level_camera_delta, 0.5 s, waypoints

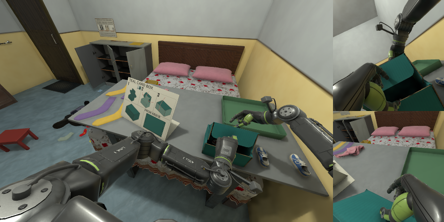R 358 461 437, -66 75 0, 21 19 96, 24, tips 15 20 124, 15 75 126, 6 43 74, -10 40 66, -21 39 60. L 300 480 313, 48 70 54, -27 70 -67, 40, tips 15 -9 124, 15 -84 126, 7 -44 74, -10 -41 66, -21 -39 59. Base. Camera 625, 0 65 76, 100 0 0

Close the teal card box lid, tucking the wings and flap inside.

R498506492502503499503t500496501i499500500m500500500r500500500l500500499 L497515500503500499501t500499500i499499499m500500500r500500500l500500500 B500500500
